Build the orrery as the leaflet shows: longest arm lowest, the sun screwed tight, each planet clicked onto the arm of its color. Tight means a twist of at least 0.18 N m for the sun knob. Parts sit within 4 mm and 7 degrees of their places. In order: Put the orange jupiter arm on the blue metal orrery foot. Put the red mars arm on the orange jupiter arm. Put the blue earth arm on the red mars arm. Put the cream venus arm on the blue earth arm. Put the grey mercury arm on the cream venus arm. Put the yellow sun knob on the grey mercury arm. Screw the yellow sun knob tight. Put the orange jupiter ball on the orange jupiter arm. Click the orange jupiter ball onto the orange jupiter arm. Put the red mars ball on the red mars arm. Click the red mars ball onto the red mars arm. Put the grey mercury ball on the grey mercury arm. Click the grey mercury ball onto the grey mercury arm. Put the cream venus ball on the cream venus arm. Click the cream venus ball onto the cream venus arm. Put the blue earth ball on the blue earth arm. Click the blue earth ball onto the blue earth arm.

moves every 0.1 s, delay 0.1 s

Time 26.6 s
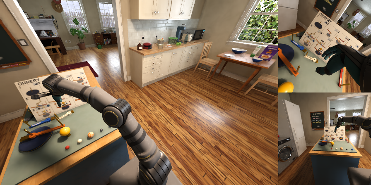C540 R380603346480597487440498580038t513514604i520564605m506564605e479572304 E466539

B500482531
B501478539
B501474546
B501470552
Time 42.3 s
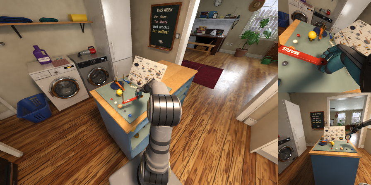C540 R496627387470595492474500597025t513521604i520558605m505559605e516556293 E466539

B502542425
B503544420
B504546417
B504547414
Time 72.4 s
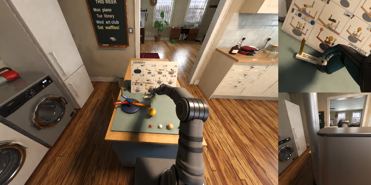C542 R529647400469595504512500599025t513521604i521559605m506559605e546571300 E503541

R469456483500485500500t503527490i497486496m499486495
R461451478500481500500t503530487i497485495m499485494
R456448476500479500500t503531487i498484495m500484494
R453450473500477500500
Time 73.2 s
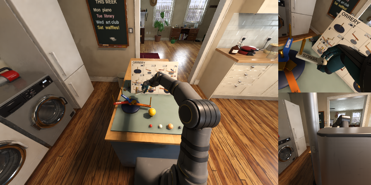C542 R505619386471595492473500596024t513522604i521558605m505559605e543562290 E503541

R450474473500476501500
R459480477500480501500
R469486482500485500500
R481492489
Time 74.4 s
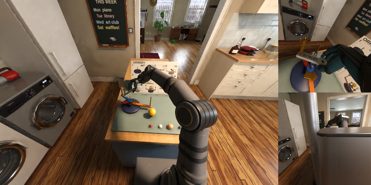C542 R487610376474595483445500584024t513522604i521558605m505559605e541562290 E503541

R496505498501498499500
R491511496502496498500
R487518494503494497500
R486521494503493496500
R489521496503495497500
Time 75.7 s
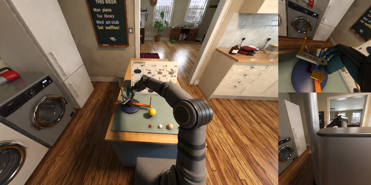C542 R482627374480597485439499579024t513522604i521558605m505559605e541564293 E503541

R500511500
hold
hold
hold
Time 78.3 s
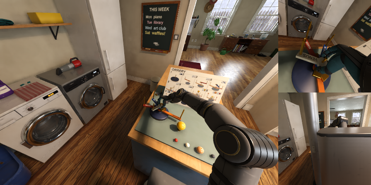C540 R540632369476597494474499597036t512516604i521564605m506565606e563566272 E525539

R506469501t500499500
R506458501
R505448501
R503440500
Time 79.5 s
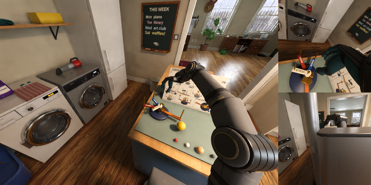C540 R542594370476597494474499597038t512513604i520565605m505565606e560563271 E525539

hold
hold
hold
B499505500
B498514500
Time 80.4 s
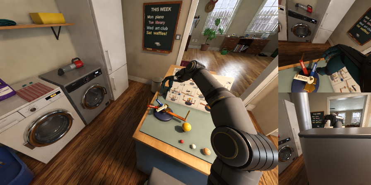C540 R542593370475597495474499597038t512513604i520565605m505565606e559564271 E525539

B489559500
B488565500
B486570500
B486573500
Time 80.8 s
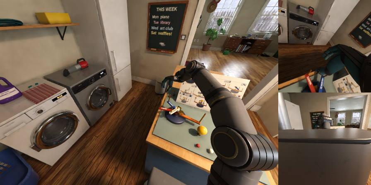C540 R542593370476597495474499597038t512513604i520565605m505565606e563564270 E525539

B486574500
B486574500
B486572500
B487568500
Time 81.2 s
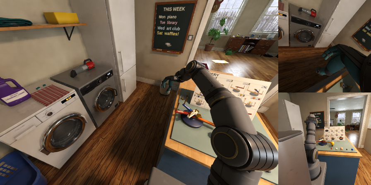C540 R542593370476597494474499597038t512513604i520565605m505565606e560564271 E525539

B488563500
B490556500
B491549500
B493540500
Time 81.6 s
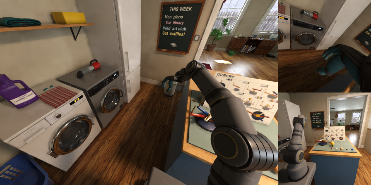C540 R542593370476597495474499597038t512513604i520565605m505565606e563563270 E525539

B494530500
B496519500
B498509500
B500504497
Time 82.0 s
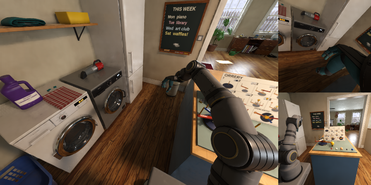C540 R542593370476597495474499597038t512513604i520565605m505565606e561563270 E525539

B500505492
B500509484
B500513477
B501517470
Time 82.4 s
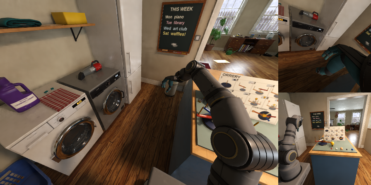C540 R542593370476597495474499597038t512513604i520565605m505565606e560564271 E525539

B501521463
B501524455
B501528449
B502532443
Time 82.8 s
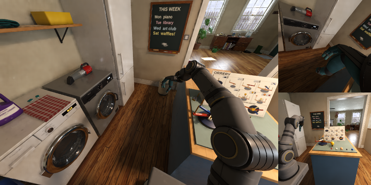C540 R542593370476597495474499597038t512513604i520565605m505565606e560564271 E525539

B502535437
B502537432
B502540427
B503543423
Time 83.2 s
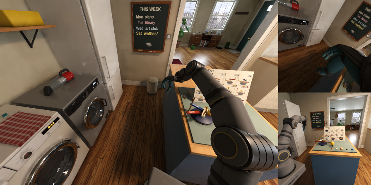C540 R542593370476597495474499597038t512513604i520565605m505565606e559564271 E525539

B504545419
B504547416
B504549413
B504550410
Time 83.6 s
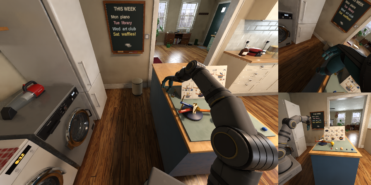C540 R542593370476597495474499597038t512513604i520565605m505565606e560564270 E525539

B504551408
B504551407
B504551407
B504551407
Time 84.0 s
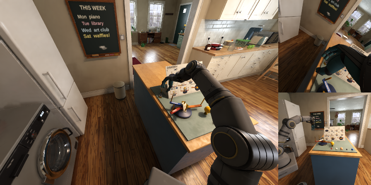C540 R542593370476597495474499597038t512513604i520565605m505565606e561564271 E525539

B504551408
B504551409
B504549411
B504548414
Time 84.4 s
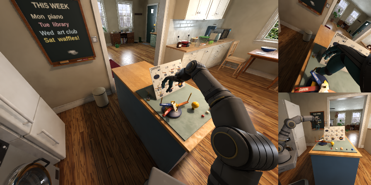C540 R542593370476597495474499597038t512513604i520565605m505565606e561564270 E525539

B504546417
B503545420
B503542424
B503539429
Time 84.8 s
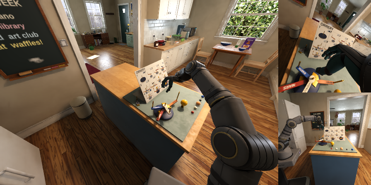C540 R542593370476597494474499597038t512513604i520565605m505565606e560564270 E525539

B503536434
B502534439
B501531445
B501527452
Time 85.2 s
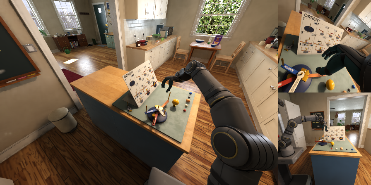C540 R542593370476597494474499597038t512513604i520565605m505565606e560564270 E525539

B501523458
B501519465
B500516472
B500512479
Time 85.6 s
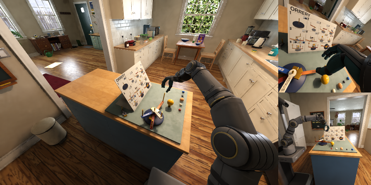C540 R542593370476597494474499597038t512513604i520565605m505565606e560563270 E525539

B500508486
hold
B498505498
B493514500
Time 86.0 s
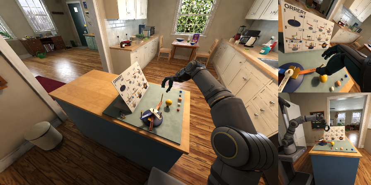C540 R542593370476597494474499597038t512513604i520565605m505565606e560563271 E525539

B486527500
B481538501
B476547500
B473554500
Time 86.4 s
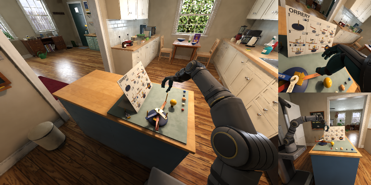C540 R542593370475597495474499597038t512513604i520565605m505565606e562564271 E525539

B469560500
B468562501
B468563500
B470560500
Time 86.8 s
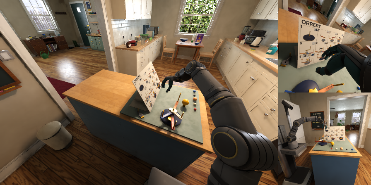C540 R542593370476597495474499597038t512513604i520565605m505565606e560564271 E525539

B472556500
B476548500
B480539500
B486528500
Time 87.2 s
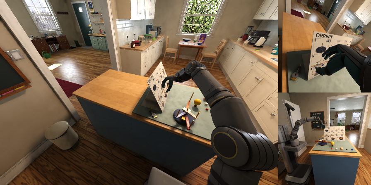C540 R542593370476597495474499597038t512513604i520565605m505565606e563563271 E525539

B491517500
hold
hold
hold
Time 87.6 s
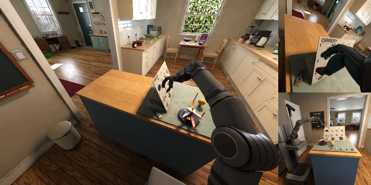C540 R542593370476597495474499597038t512513604i520565605m505565606e560563271 E525539

hold
hold
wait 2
E493500
E470500
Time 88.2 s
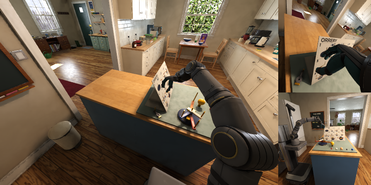C540 R542593370476597495474499597038t512513604i520565605m505565606e560564271 E525539

E438500
E408501
E395501
E404501
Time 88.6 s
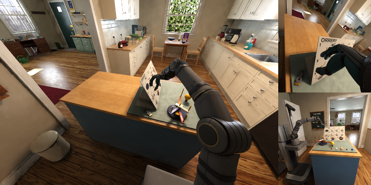C540 R515593375477597490457499590038t512513604i520565605m505565606e551564281 E515539

E434501
hold
hold
hold
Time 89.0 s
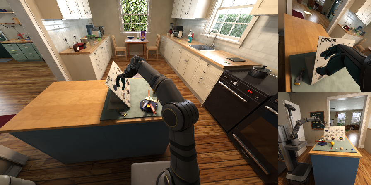C540 R466593372481597483430499572038t512513604i520565605m505565606e530563295 E496539

hold
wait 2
R501503499500503500500t500498500i500502500m500502500
R502507497500507500500i500503500m500503500
R503514494500513501500t500498500
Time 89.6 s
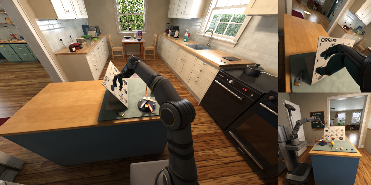C540 R464594372482597483430499571040t512513604i520566605m505566606e529563295 E495539

R504520492500519501500
R505525490500523501500
R506527489500526501500
R506528488499527502500
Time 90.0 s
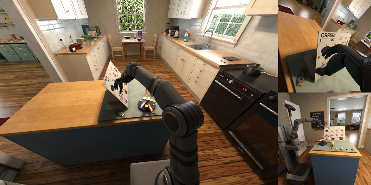C540 R464599370478597487444499583043t512512604i520568605m505568606e530559289 E495539

R506529488499527502500
R506529488499527502500
R506529488500527501500
R505529488500527501500
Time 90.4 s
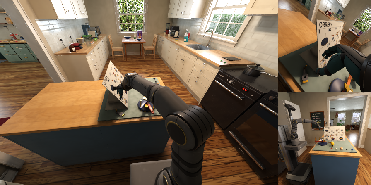C540 R466608366473596493469499595043t512512604i520568605m505568606e530556280 E495539

R505529488500527501500
R505529488500527501500
R505529488500528502500
R505529488500528502500
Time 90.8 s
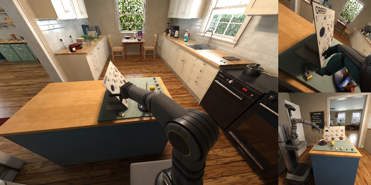C540 R467618362471596501500499600043t512512604i520568605m505568606e528555274 E495539

R505528489500528502500
R504527490500528501500
R504526491500527501500
R502527492500525501500
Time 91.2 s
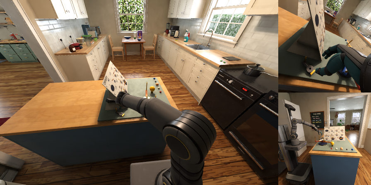C540 R468626360471595508525499597043t512512604i520568605m505568606e527555274 E495539

R501528493500521501500
R499529496500514501500
R498528498
R498521500
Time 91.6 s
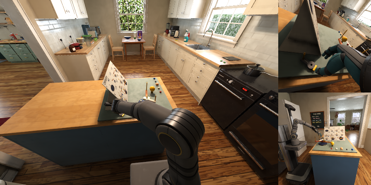C540 R469634358473595514544500590043t512512604i520568605m505568606e523556276 E495539

hold
hold
hold
hold
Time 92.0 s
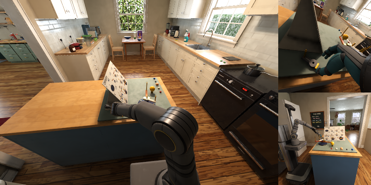C540 R468638358473595514545500589043t512512604i520568605m505568606e521557279 E495539

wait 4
R498505503500501500500i500499500m500499500
R496511506
R493519509500502500500
R491524511500502500500t500501500
R492525511500502500500
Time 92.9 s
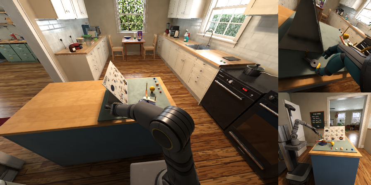C540 R467641359473595514546500589043t512511604i520567605m505567606e519558281 E495539

R493523509
R495520506500501500500
R496516504
R498511502
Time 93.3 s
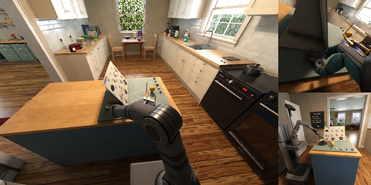C540 R464648362473595515548500588042t512512604i520567605m505567606e515561285 E495539

hold
hold
Rt500503500i500497500m500497500
Rt500508500i500492500m500491500
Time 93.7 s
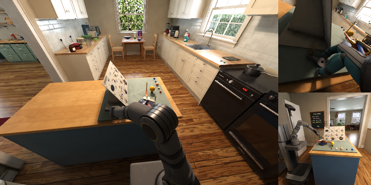C540 R464651362473595515548500588042t512512604i520567605m505567606e513563287 E495539

Rt500512500i500488500m500488500
Rt501504500i500498500m500498499
Rt501514497i499495499m500494497
Rt503526491i499490497m499489495
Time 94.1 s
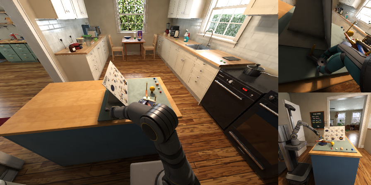C540 R464651362473595515548500588028t512518605i520559606m505560606e513563287 E495539

Rt503532487i498485496m499484494
Rt503530488
Rt503531487i498482494m500481493
Rt502524491i499485496m500485495
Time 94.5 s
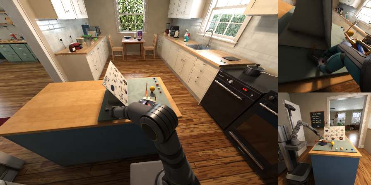C540 R464651362473595515548500588025t513522604i520559605m505560605e513563287 E495539

Rt501521493i499487497m500487496
Ri498488497
Rt501523492i498489497
R501498501
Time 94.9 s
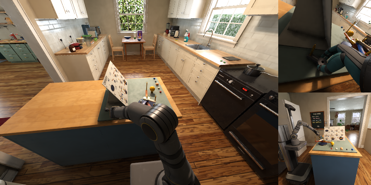C540 R464651362473595515548500588025t513521604i520558605m505559605e513563287 E495539

R502491501
R504481501
R509471500500501501500
R516463499500503501500
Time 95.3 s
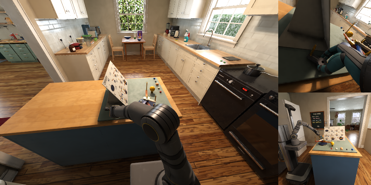C540 R464648362473595515548500588025t512521604i520559605m505560605e514562286 E495539

R526453499500504500500
R535446499500505500500
R542439499500506500500
R546437499500507500500t503524492i499488497m500486495
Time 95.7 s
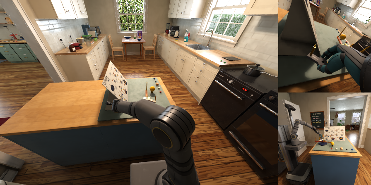C540 R471634362473595516551500586025t512521604i520559605m505560605e520558280 E495539

R548437500499507500500t503527490i499486496m500484494
R551439503499507500500t504530488i498484495m500483493
R555445510499508500500t504531487
R559454518500509500500
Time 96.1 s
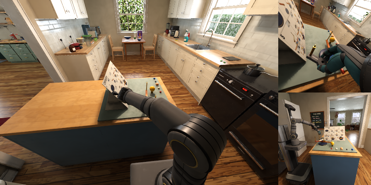C540 R485616362474595518557500582025t512521604i520558605m506559605e529554270 E495539

R562469529500511500500t503528489i498486496m498484494
R562485537500512499500t503521493i498490497m499488496
R560500543500512499500
R555510545500511499500m500488496
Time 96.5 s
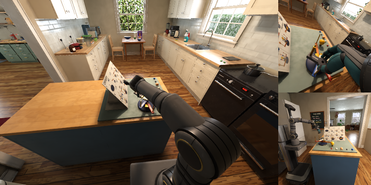C540 R503607370476595520566500575025t512521604i520558605m505559605e532553268 E495539

R545513540500509500500t502523493i499488497m499487496
R533512531t502526490i499486496m499485494
R521508520501504500500t503530488i498484495m499483494
Rt503529489i498486496m500485494
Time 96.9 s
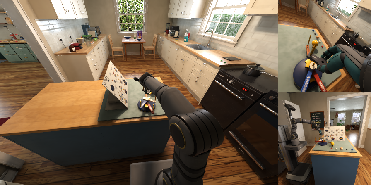C540 R517610382478595522573501569025t512521604i520558605m505559605e531555277 E495539

Rt502522493i498489497m500488496
hold
hold
hold
hold
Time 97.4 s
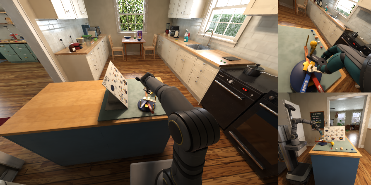C540 R518611383479595523573500568025t512521604i520558605m505559605e530555278 E495539

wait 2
R497507505499502499500
R493514509498503497500
R491521512497504496500
R491524512
R494524508498503498500
